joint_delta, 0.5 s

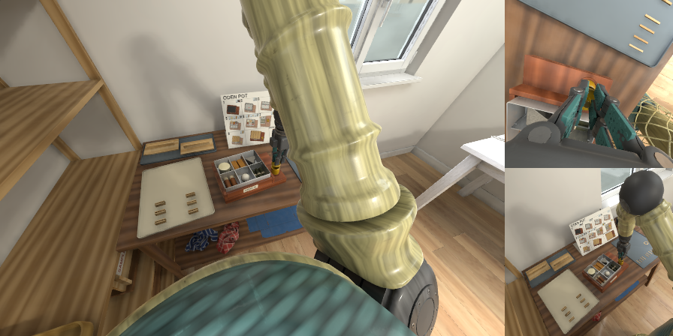R joints 143 -3 -34 125 44 -31 32, 538 -459 118, 0 0 -100, -99 15 0, 13. Torso joints 582. Head -33 46. Camera 118 -44 652, 59 -38 -72, -54 -84 0

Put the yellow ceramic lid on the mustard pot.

R492511508500505515495495 E501500
